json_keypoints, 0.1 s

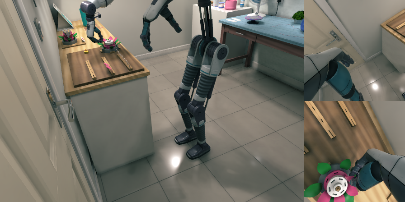R 516 -586 919, -56 -35 -75, 75 15 -64, 0, tips 22 49 153, 34 67 155, 9 66 154. L 419 350 1148, -30 0 -96, -96 0 30, 119, tips 22 14 152, 30 -130 154, 6 -130 154. Base. Camera 780 1089 1398, -30 -77 -56, -91 41 -7
{"right": {"points": [584.0, -543.9, 1008.4, 508.7, -587.6, 925.2, 523.8, -584.5, 912.4], "thumb": [21.7, 48.7, 153.1], "index": [33.7, 67.0, 154.8], "middle": [9.5, 65.9, 154.4]}, "left": {"points": [454.2, 350.8, 1262.4, 352.4, 350.7, 1168.3, 485.1, 350.3, 1127.2], "thumb": [21.5, 13.6, 151.9], "index": [29.9, -129.6, 153.6], "middle": [5.8, -130.1, 154.5]}, "base": [0.0, 0.0, 0.000]}

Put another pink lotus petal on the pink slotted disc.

{"right": {"points": [583.0, -546.1, 1005.2, 507.8, -590.2, 922.2, 522.8, -587.2, 909.4], "thumb": [21.6, 54.2, 151.2], "index": [32.8, 64.4, 153.9], "middle": [8.6, 63.6, 153.3]}, "left": {"points": [454.0, 350.7, 1262.4, 352.2, 350.6, 1168.3, 485.0, 350.2, 1127.2]}, "base": [0.0, -0.1, 0.000]}
